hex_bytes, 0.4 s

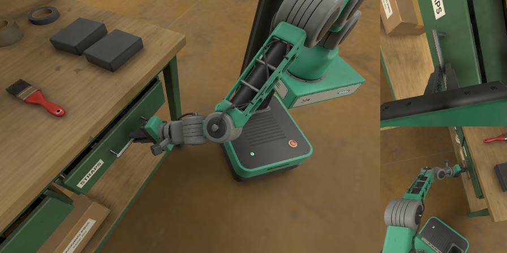R -203 575 338, -82 53 23, -47 -84 27, 11. Camera 629, -1 83 55, 100 2 0

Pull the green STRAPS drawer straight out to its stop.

87169D5EC800800800FFF
